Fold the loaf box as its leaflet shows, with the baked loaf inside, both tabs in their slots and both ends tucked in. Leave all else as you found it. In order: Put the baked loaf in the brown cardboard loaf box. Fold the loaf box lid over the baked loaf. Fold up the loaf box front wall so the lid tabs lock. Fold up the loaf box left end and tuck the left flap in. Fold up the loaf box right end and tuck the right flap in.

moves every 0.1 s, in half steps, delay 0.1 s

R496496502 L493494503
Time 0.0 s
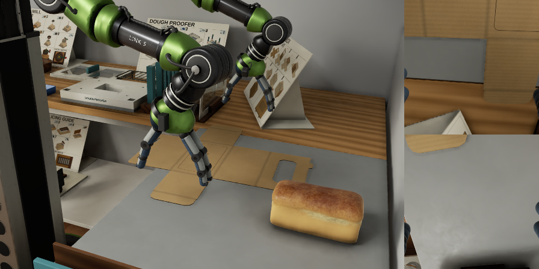C524 R486602436500600500592500461126t500425646i512574647m488574647e430516467 L536604551500600500408500539126t500575645i512426647m488426647e481508573

hold
hold
L492496504
hold
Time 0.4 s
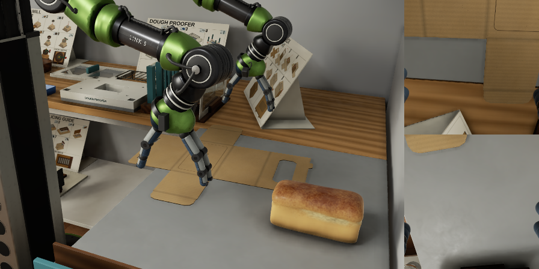C524 R486602436500600500592500461126t500425646i512574647m488574647e430516467 L536604551500600500408500539126t500575645i512426647m488426647e482507573

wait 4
R498498503498502499500t500501500i500499500m500499500 L493496503498502499500t500499500i500501500m500501500
R515494506491510491500t500505500i500495500m500495500 L499498502492512494500t500491500i500509500m500509500
R535492513484518481500 L506500502486522488500t500488500i500512500m500512500
R555488516478526475500t500504500i500496500m500496500 L509502504483530486500t500489500i500511500m500511500
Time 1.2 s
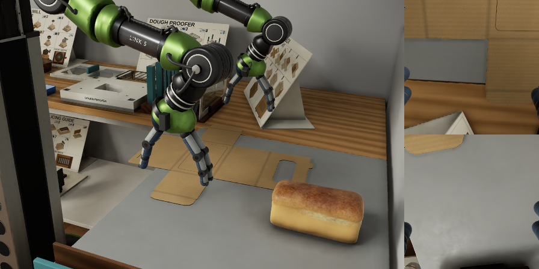C524 R488602436502600498591498459125t500428646i512570647m488570647e429516467 L537604551501600498409502542122t500570646i512431647m488431647e480509573

R563488518478532472500t500504500i500496500m500496500 L514502505483534483500t500489500i500511500m500511500
R568486518481534472500t500508502i500494501m500494501 L514502505483536483500t500489500i500511500m500511500
R568486521484536471500t500502500i500498500m500498500 L515504503483538483500t500489500i500511500m500511500
R567482523485536472500t500509502i500493502m500493502 L514502505484540484500t500489500i500511500m500511500
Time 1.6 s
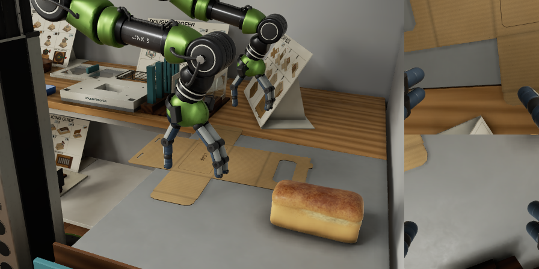C524 R498600438514598485581480446113t500435647i512565647m488565647e427520472 L540605551508599487419514557094t500556646i512445647m488445647e473519577

R566478524488538472500t500497499i500502499m500502499 L510498507487540484500t500489498i500511497m500511497
R562476527491538471500t500507501i500495501m500495501 L505496511487540484500t500489494i500511493m500511493
R559476531492540473500t500495498i500503498m500503498 L501492513490540483500t500488489i500512488m500512488
R555474534495540472500 L497490515492542484500t500488487i500511489m500511489
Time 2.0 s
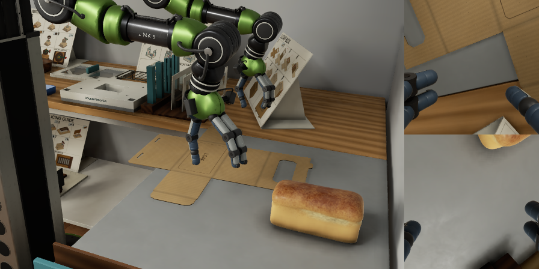C524 R509597441524593474564464432108t500438647i512562648m488562648e427522475 L542605552513597477435525571066t500543643i512459643m488459643e467526580

R552472537498540472500i500504499m500504499 L496488517494542484500t500493499i500505500m500505500
R550470540501540474500 L492486519496542485500t500499497i500501497m500501497
R549468542504540473500 L489484522496542485500t500498499i500501499m500501499
R547468545506542475500 L486480524499542484500t500488493i500509495m500509495
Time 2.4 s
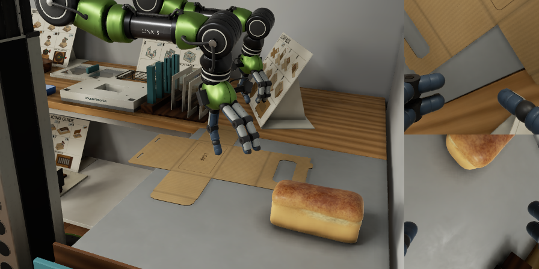C524 R518593447531589466542456421116t500433645i512566647m488566647e427524479 L542603554515594471455533583051t500535636i512467636m488467636e461532584

R543468547508542474500 L482478526500542486500t500500496i500500496m500500496
R539466549513540475500 L478476528503542485500t500499499i500501499m500501499
R536466553514540476500 L475476532505542486500t500505498i500498497m500498497
R532466555518538478500 L470474535506542487500i500499498m500499498
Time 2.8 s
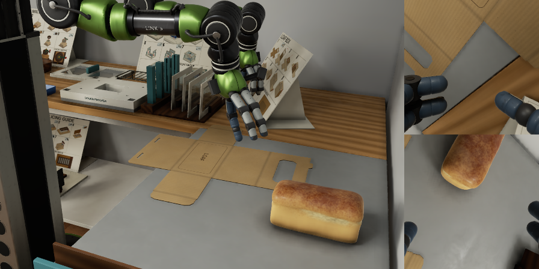C524 R526588454534586463517456412116t500433645i512566647m488566647e426526483 L539600558515593467478535591045t500531631i512469632m488469632e453537587

R530466558519538479500 L468470539509542487500t500501498
R529464560522538479500 L466468542511542488500
R528464561524538480500 L464466543512542486500
R526464564527536480500 L461464546514540488500
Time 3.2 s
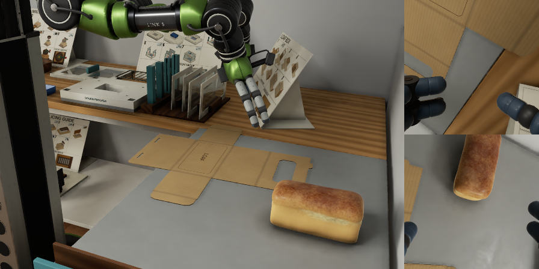C524 R531583463536586464493465407116t500433645i512566647m488566647e425527486 L535596564514594468503532595046t500532629i512469630m488469630e445542591

R523464565528534481500 L457462548515540489500
R520464568530534482500 L454458551517540490500
R517464566530532485500 L454458551519538491500
R513472548522522489500 L465468539515526493500
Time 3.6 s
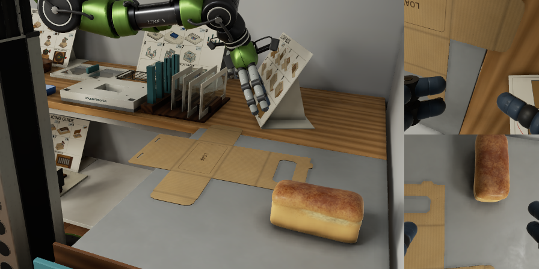C524 R536577474539587470471481406116t500433645i512566647m488566647e424529489 L528590572513595473526523594046t500532629i512469630m488469630e435546594

hold
L490492508504506498500
hold
hold
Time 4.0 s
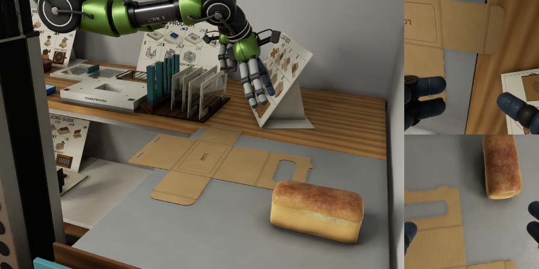C524 R537575479540588474464489407116t500433645i512566647m488566647e423530491 L525587576513596477534518592046t500532629i512469630m488469630e430547596

L497498500
hold
hold
R494496501
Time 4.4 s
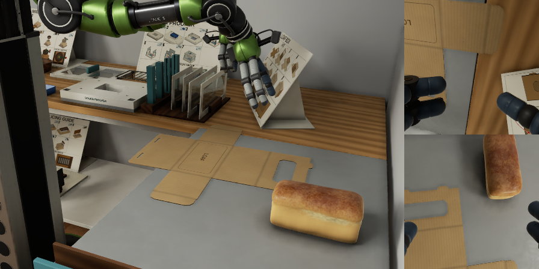C524 R537575478540588474464489407116t500433645i512566647m488566647e423530491 L525587576513596477535518592046t500532629i512469630m488469630e430547596

R494496501 L494498501
hold
hold
R496498499
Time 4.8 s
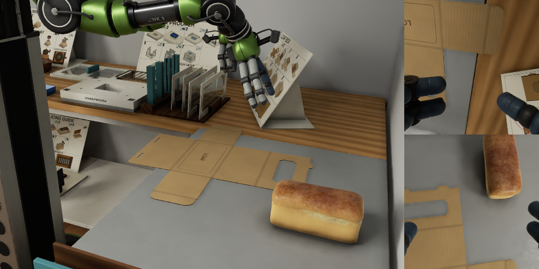C524 R537574479540588474464489407116t500433645i512566647m488566647e423530491 L525587576513596477535518592046t500532629i512469630m488469630e430547596

hold
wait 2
B502498500
B510492501
B521484503
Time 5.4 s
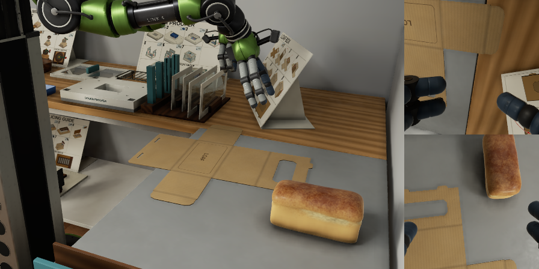C524 R537574478540588474464489407116t500433645i512566647m488566647e423530491 L525587576513596476535518592046t500532629i512469630m488469630e430547596

B532476504
B539470504
B544466505
B545465505
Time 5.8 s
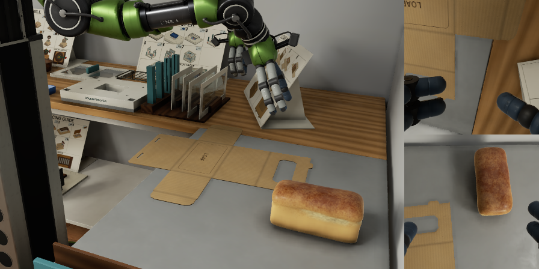C524 R547574464540588474465489407116t500433645i512566647m488566647e431530477 L534587562513596477533518593046t500532629i512469630m488469630e437547583

B542467505
B535473504
B526480503
B516488502
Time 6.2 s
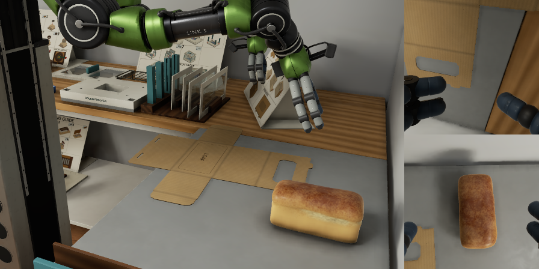C524 R560575446540588476466490406116t500433645i512566647m488566647e443530458 L545587544514596478532517593046t500532629i512469630m488469630e448547564

hold
hold
hold
hold
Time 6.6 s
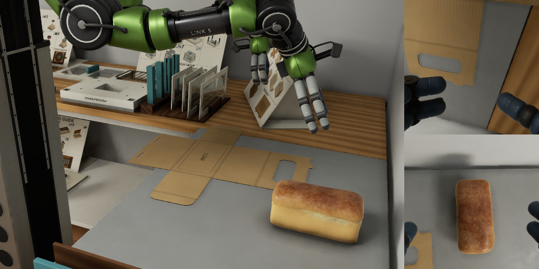C524 R561574446541588475467489406116t500433645i512566647m488566647e446531454 L546587543514596477532518593046t500532629i512469630m488469630e450547560

hold
hold
hold
hold
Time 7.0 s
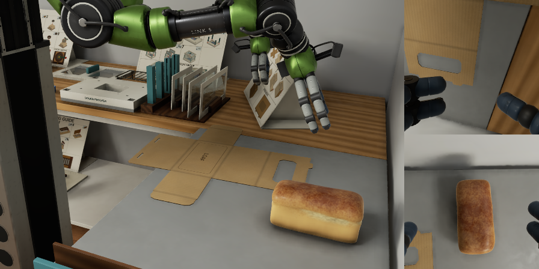C524 R561575445540588475467489406116t500433645i512566647m488566647e447530454 L547587542514596477532518593046t500532629i512469630m488469630e451547560

hold
hold
hold
hold
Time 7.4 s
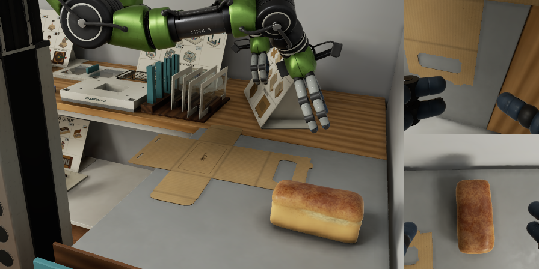C524 R561574445541588475467489406116t500433645i512566647m488566647e446530454 L546587543514596477532518593046t500532629i512469630m488469630e450547560

hold
hold
R496504499e503504500 L497504500e503506500
R496518499e503518500 L497518500e503520500
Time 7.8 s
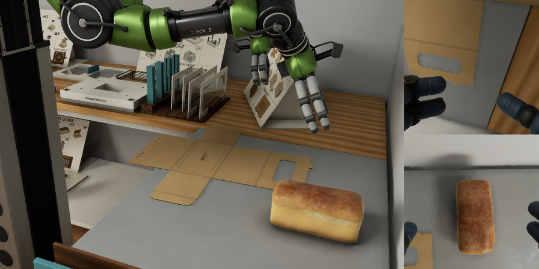C524 R561575445541588475467489406116t500433645i512566647m488566647e447530454 L547587542514596477532518593046t500532629i512469630m488469630e451547560

R496536502e503534500 L497536500e503536500
R497554500e503546500 L497554500e503548500
R498566499e503552500 L498566499e501554498
R498562499e503554500 L498564499e501556498
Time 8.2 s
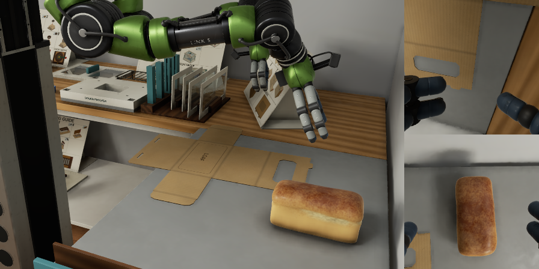C524 R561581445541588475467489406116t500433645i512566647m488566647e446535454 L546593543514596477532518593046t500532629i512469630m488469630e450552560

R498558499e503554500 L498560499e503556500
R497554500e503554500 L497554500e503556500
R497554500e503554500 L496554499e503556500
R497552500e503554500 L497550500e503556500
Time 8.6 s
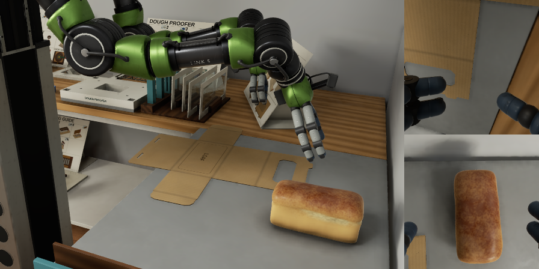C524 R561591445541588475467489406116t500433645i512566647m488566647e446543454 L546603543514596477532518593046t500532629i512469630m488469630e450561560

R497544500e506554499 L497542500e506556499
Re506538499 L497526500e506540499
hold
hold
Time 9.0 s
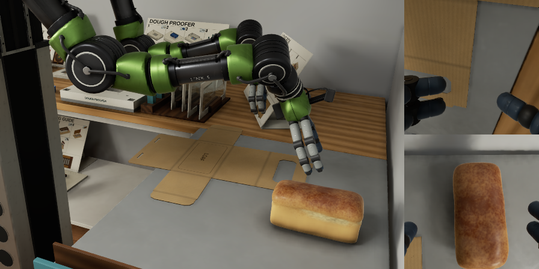C524 R561597445541588475467489406116t500433645i512566647m488566647e447552454 L546610543514596477532518593046t500532629i512469630m488469630e450569560

hold
hold
R500534490507500497500 L498500499
R504570481511502495500
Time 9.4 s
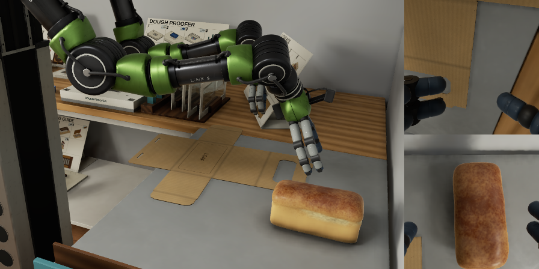C524 R561597445541588475467489406116t500433645i512566647m488566647e447553454 L546610543514596477532518593046t500532629i512469630m488469630e450570560

R505598472516502494500
R506604470517502493500
R502594477
R499580484
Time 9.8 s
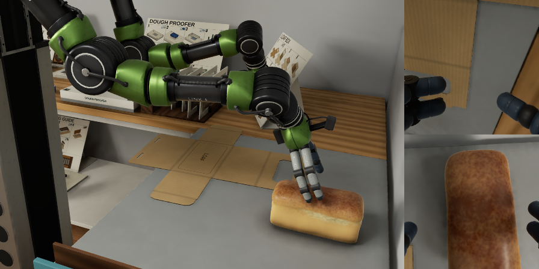C524 R562610442542589481466497406116t500433645i512566647m488566647e447552452 L546610543514596477532518593046t500532629i512469630m488469630e451570560

R496570492
R495562497
R494544498
R497524498
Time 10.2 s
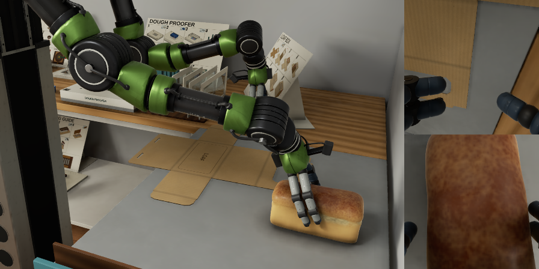C524 R562624440544588484465500406116t500433645i512566647m488566647e450550450 L546610543514596477532518593046t500532629i512469630m488469630e451570560

hold
hold
hold
hold
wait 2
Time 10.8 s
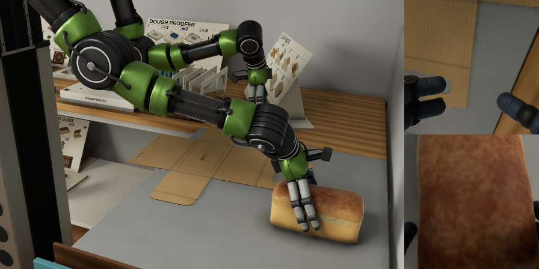C524 R562626440544588484465500406116t500433645i512566647m488566647e451549449 L546610543514596477532518593046t500532629i512469630m488469630e451570560

R499498502
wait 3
Rt500505500i500496500m500496500
Ri500495500m500495500
Rt500505500
